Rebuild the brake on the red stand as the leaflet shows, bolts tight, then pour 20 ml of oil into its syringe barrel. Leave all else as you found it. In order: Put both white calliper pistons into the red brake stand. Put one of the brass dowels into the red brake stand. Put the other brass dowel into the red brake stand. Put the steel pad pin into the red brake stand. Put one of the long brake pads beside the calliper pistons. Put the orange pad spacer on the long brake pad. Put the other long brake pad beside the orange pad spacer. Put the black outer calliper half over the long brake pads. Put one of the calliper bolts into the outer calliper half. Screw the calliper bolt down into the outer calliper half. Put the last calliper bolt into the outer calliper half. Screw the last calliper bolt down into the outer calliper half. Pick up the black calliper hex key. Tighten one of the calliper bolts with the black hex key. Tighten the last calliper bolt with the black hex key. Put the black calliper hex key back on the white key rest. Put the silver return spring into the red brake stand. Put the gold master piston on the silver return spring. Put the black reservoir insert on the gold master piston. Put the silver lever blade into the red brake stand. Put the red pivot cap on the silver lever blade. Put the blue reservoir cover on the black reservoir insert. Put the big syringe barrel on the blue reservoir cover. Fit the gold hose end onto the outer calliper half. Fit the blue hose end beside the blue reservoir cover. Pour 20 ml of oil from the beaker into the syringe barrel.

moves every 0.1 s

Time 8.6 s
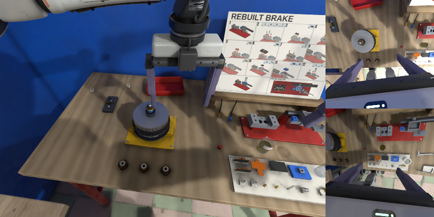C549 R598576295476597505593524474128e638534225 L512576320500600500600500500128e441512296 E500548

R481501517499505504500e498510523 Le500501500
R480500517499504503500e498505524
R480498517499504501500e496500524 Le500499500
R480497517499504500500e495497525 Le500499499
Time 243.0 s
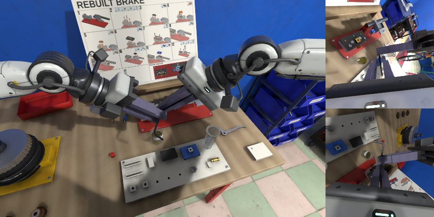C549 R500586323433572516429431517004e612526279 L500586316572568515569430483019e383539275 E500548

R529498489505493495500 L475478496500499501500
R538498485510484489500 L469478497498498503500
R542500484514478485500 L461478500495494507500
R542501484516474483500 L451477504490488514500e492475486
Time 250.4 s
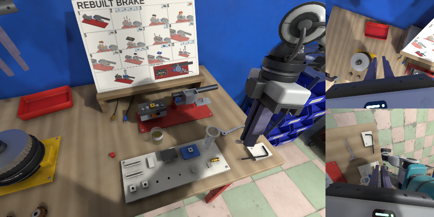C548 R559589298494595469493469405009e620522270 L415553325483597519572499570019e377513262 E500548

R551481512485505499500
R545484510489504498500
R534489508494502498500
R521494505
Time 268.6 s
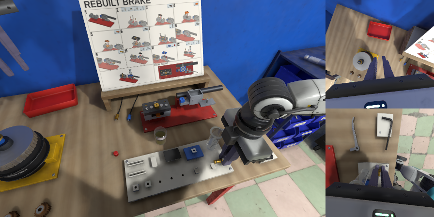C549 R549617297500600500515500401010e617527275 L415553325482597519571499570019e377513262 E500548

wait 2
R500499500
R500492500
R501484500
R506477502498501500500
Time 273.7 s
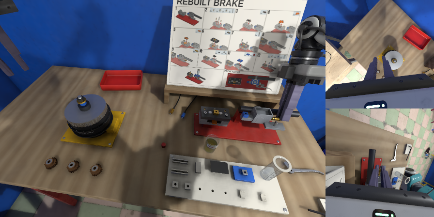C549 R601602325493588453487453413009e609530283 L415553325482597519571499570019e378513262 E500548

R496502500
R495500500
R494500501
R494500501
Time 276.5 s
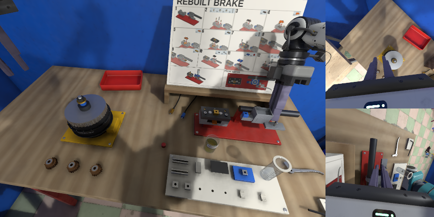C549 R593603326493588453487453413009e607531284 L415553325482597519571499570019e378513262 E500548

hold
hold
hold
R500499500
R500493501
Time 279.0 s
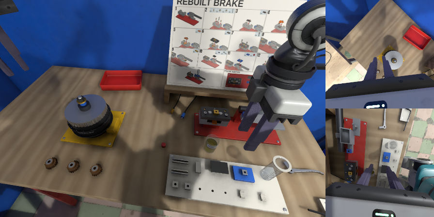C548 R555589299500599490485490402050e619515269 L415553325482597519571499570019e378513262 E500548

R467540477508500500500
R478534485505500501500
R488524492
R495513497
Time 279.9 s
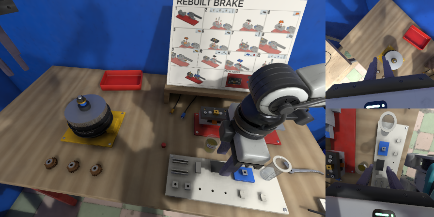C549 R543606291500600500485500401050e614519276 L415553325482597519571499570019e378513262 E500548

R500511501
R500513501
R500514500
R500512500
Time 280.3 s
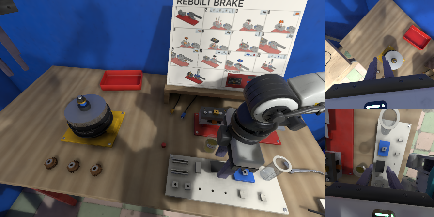C549 R543612291500600500485500401050e613520277 L415553325482597519571499570019e377513262 E500548

R500509500
hold
hold
hold
R500500500500499500460
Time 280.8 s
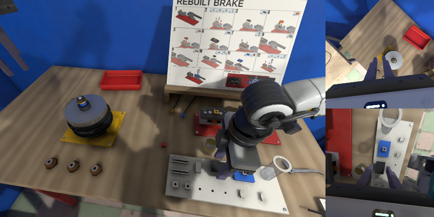C548 R543614291500600500485500401050e613522278 L415553325482597519571499570019e378513262 E500548

R500500500500499500460
R500500500500500500460
hold
R500500500500500500467
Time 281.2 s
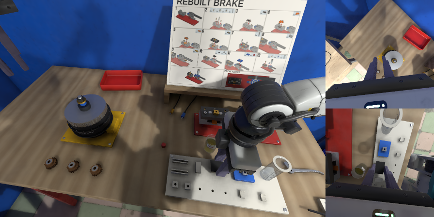C549 R543614291500600500486500401033e613522278 L415553325482597519571499570019e378513262 E500548

hold
R500497500
R500491500
R503482503
R509473508
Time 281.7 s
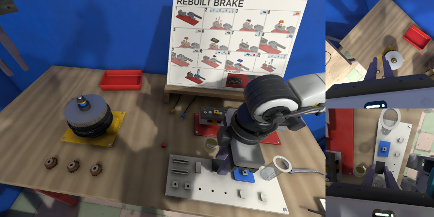C549 R543610291500600500486500401033e614520277 L415553325482597519571499570019e378513262 E500548

R518467518501500499500
R530465528502500498500
R538466535502500498500e516492477
R542471539502500497500e514494480
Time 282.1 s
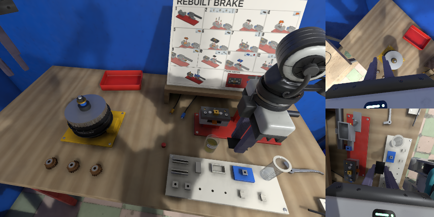C548 R555595302501600502486503401033e621516267 L415553325482597519571499570019e377513262 E500548

R544477541503500497500e509498486
R546482543503500497500e506500491
R545489542502500497500
R541498538502500497500
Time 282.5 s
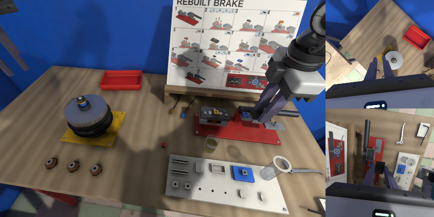C548 R575587320504600505486506401033e624516263 L415553325482596519571499570019e377513262 E500548

R532507529
R519514518502500498500
R508514509
R502508503
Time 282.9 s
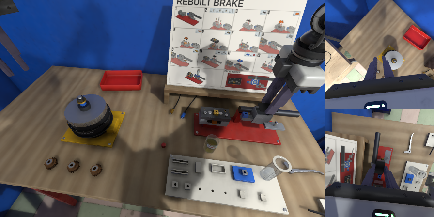C549 R584591329506600507486508401033e624519263 L415553325482596519571499570019e377513262 E500548

hold
hold
hold
hold
R499503499500501499500
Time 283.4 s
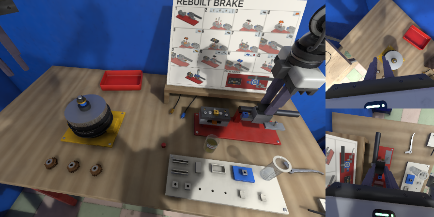C549 R584592329507599507486508401033e624519264 L415553325482597519571499570019e377513262 E500548

R499505499499501498500
R497504498
R496502497
R497502498498500502500
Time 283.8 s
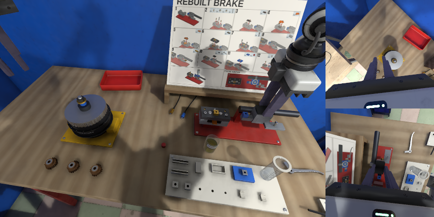C549 R583593328509599507486508401033e623519265 L415553325482597519571499570019e377513262 E500548

R499503499496500504500
R499504499495500505500
R500504500496500504500
R501503500497500503500
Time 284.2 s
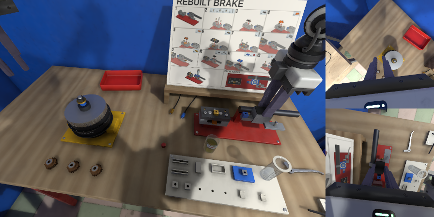C549 R583595329503600500486501401033e623520266 L415553325482596519571499570019e377513262 E500548

R501503500
hold
hold
R501500500500501500510
hold
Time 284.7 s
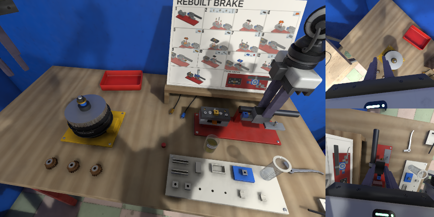C549 R584595329502600500485500401033e623521266 L415553325482597519571499570019e378513262 E500548

R500500500
hold
R500499500
R500494500
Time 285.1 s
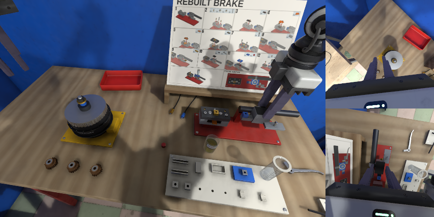C549 R584595328502600500485500401043e623521266 L415553325482597519571499570019e377513262 E500548

R500490501
R500492501
hold
hold
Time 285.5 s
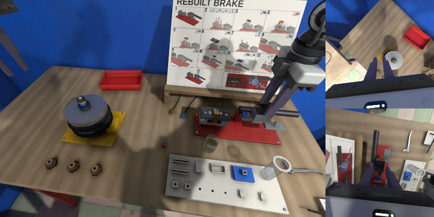C549 R584592329502600500485500401043e623520266 L415553325482597519571499570019e377513262 E500548

hold
R502493496500499500487
R505487491
R512489480500499500500
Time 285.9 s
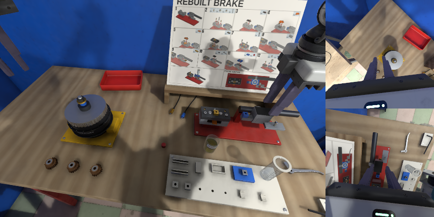C549 R585589326502600500486500401034e624519264 L415553325482597519571499570019e378513262 E500548

R519497468500498500500e519505469
R525509459500497501500e524512457
R528519453499496501500e524523452
R528527453499495501500
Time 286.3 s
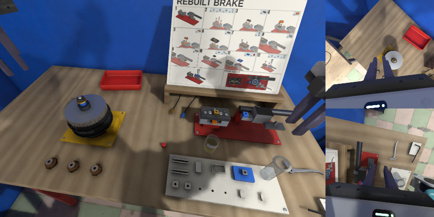C548 R595592310501600501490501400030e634525246 L415553325482597519571499570019e378513262 E500548

R527531456499495500500
R524535460499496500500
R520536467499497500500
R513531478500498500500
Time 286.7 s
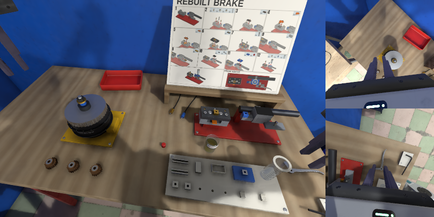C548 R606609291500600500497500400030e638538225 L415553325482597519571499570019e377513262 E500548

R507523489500499500500
R502512496
hold
hold
hold
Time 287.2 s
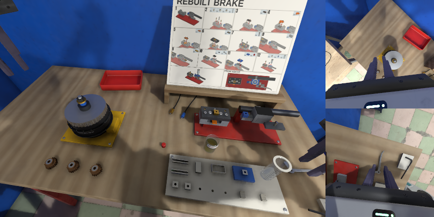C548 R607613290500600500497500400030e638540222 L415553325482597519571499570019e377513262 E500548

hold
hold
R500500501
hold
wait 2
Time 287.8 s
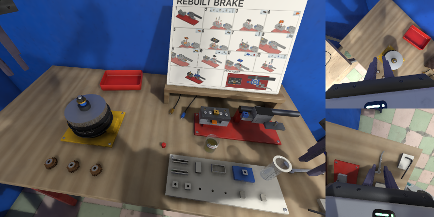C549 R607613290500600500497500400030e638540222 L415553325482597519571499570019e378513262 E500548

R500505500
R500511499
R500514499
R500514500
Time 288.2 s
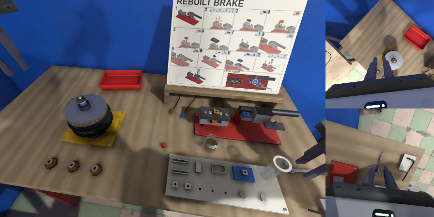C548 R607618290500600500497500400030e638540222 L415553325482597519571499570019e378513262 E500548

R500512501
R500509500
R500505500
hold
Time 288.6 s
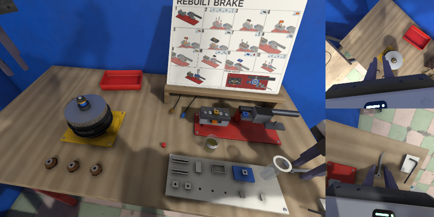C548 R607621290500600500497500400030e638540223 L415553325482597519571499570019e378513262 E500548

hold
hold
R500500499500500500470
hold
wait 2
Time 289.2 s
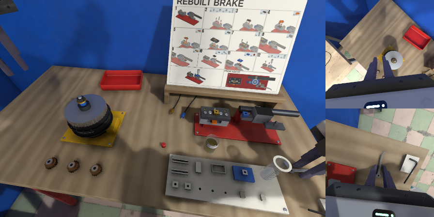C548 R607621290500600500497500400011e638540223 L415553325482597519571499570019e378513262 E500548

hold
hold
R500497500
R500493500
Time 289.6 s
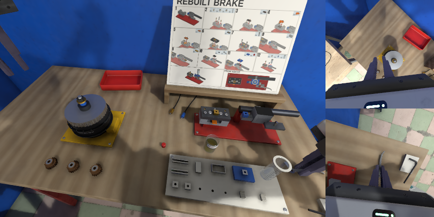C549 R607620290500600500497500400007e638540223 L415553325482597519571499570019e378513262 E500548

R500485502500501500500
R499476506500503500500
R496468514500505500500
R494463524499509500500
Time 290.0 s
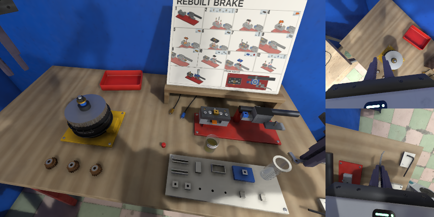C548 R606609294500600500491500400007e638538225 L415553325482596519571499570019e377513262 E500548

R491463534499511500500
R489467541500512500500
R489475542501511500500
R491485539501509500500
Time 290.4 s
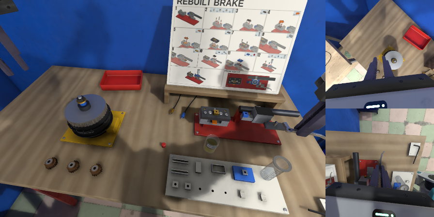C549 R602596311500600499474499403007e636530242 L415553325482596519571499570019e378513262 E500548

R493496530501506500500e490486526
R496505518
R498508508501501500500
hold
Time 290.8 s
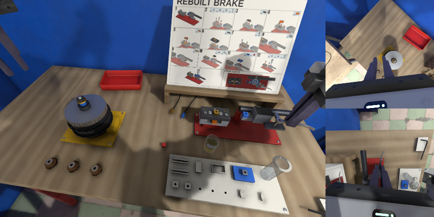C548 R600597318500600500470500405007e632526250 L415553325482596519571499570019e378513262 E500548

R500501501
hold
hold
R500502500
R500504500501500501500
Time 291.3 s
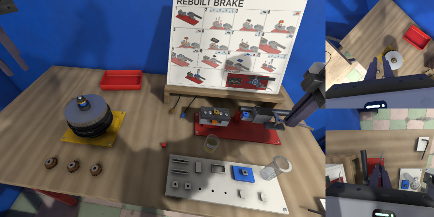C549 R600598318500600501470500405007e632527250 L415553325482597519571499570019e378513262 E500548

R500504499
R500504499501500500500
hold
hold
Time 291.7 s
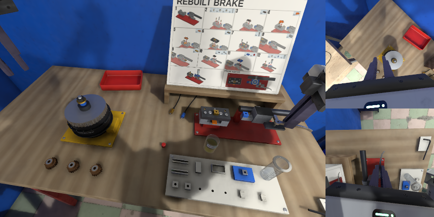C549 R600599318499600502470502405007e633527249 L415553325482597519571499570019e378513262 E500548

hold
R500502500
R500504500
R500508500
R500510500
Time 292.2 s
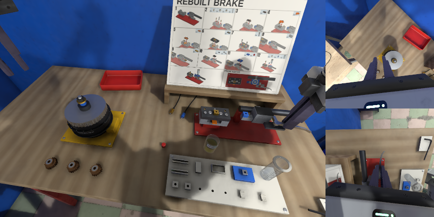C549 R600601318499600502470501405007e633528250 L415553325482597519571499570019e378513262 E500548

R500507500
hold
hold
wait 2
R500500500500500500527
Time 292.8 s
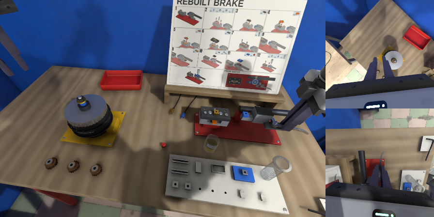C549 R600603318499600502470502405007e633528250 L415553325482597519571499570019e378513262 E500548

hold
hold
hold
hold
hold
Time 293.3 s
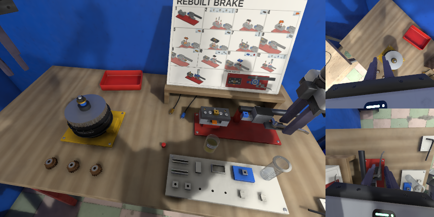C549 R600603318499600502470502405034e633528250 L415553325482597519571499570019e378513262 E500548

R500495500
R500486500
R496477500
R490472499
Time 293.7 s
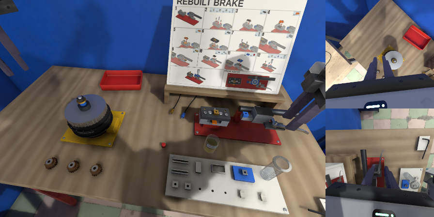C548 R599596318499600502470502405034e633527250 L415553325482596519571499570019e377513262 E500548

R476473498
R458478498500499500500
R444486497499497500500e485483525
R438494496499497500500e480481530
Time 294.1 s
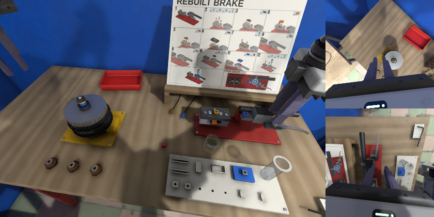C549 R579588317500600502473501404034e629522257 L415553325482596519571499570019e378513262 E500548

R436500496499497500500
R436505495499497501500
R436509495500497501500
R437512496500496501500e463492536
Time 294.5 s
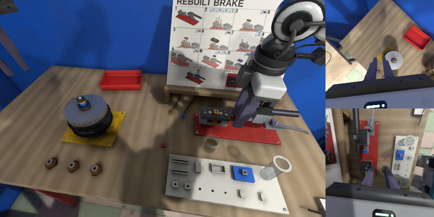C549 R551590315500600501477501403034e616516272 L415553325482596519571499570019e377513262 E500548

R437514496500496500500
R438516496500497500500
R439519497500497501500
R440521497500497501500e451505527
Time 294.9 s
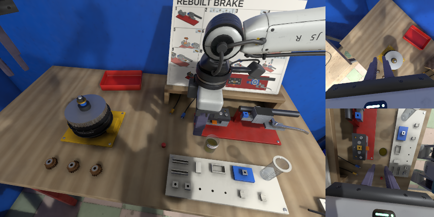C549 R527597314501600500482500402034e596515288 L415553325482596519571499570019e378513262 E500548

R442524497500497501500e449507523
R446528497500497501500
R459528498
R476524500
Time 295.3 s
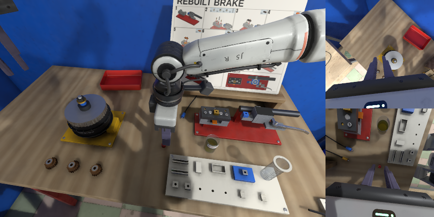C549 R503609312501600499486500401034e575520297 L415553325482597519571499570019e378513262 E500548

R489517501
R496508501
hold
hold
hold
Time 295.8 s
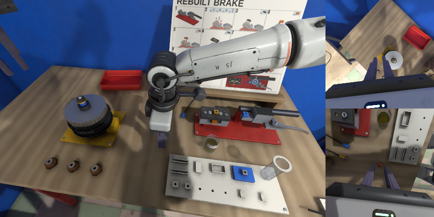C548 R501612312500600500485500401034e572523298 L415553325482596519571499570019e378513262 E500548

R501505500
R501511499
R501514499
R500514499
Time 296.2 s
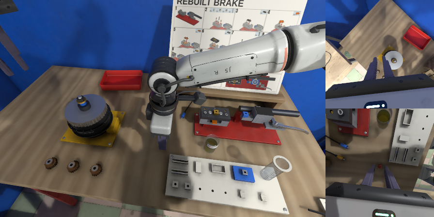C549 R502615312500600500486500401034e572525298 L415553325482597519571499570019e378513262 E500548

R500512500
R500509500
R500505500
hold
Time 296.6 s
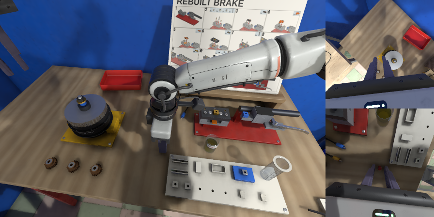C549 R502620312500600500485500401034e571527299 L415553325482597519571499570019e378513262 E500548

hold
R500500500500500500466
hold
hold
hold
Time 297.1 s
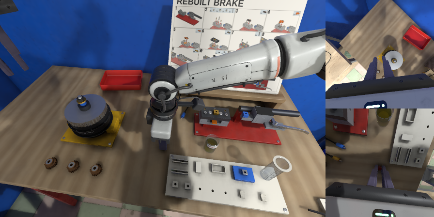C549 R502620312500600500485500401014e571527299 L415553325482597519571499570019e378513262 E500548

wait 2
R500499500
R500495500
R500489500
R501480498
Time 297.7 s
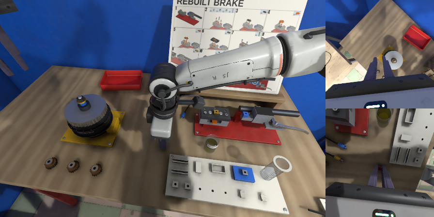C549 R502618312500600500485500401014e572526298 L415553325482597519571499570019e378513262 E500548

R503472495
R510462488500501500500
R518454479
R526455471499502500500e530470484
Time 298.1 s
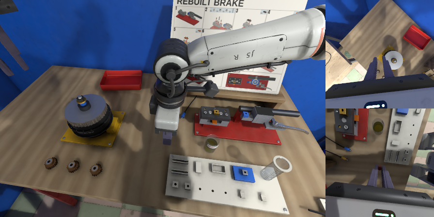C549 R505605308500600501485501401014e579517295 L415553325482597519571499570019e378513262 E500548

R532460467499504499500
R537466465499504499500
R542470465499504499500
R547475468499504500500
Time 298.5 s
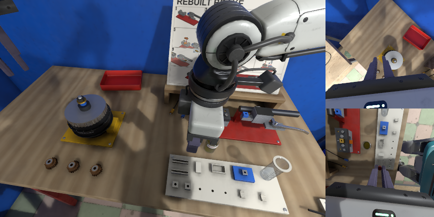C549 R522586292499600501479501402014e596507285 L415553325482597519571499570019e378513262 E500548

R551478472499504500500
R555483478499504499500
R558487485499504499500e550512452
R560492496498504499500e546520450
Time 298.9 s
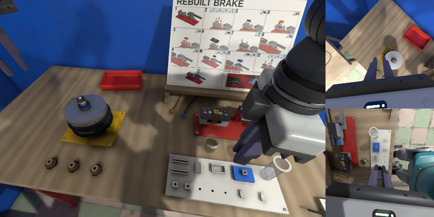C549 R545578282499600501473501404014e619510266 L415553325482597519571499570019e377513262 E500548

R561497506498504499500e538527453
R559502518499504498500
R555506528500504498500
R549510537500504499500
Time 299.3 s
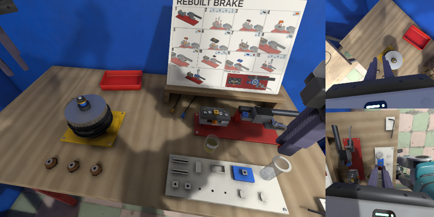C548 R570578289499600500468499405014e632522248 L415553325482597519571499570019e377513262 E500548

R545514543500504499500
R540518547500504499500
R534522548501504499500e496501511
R527526546
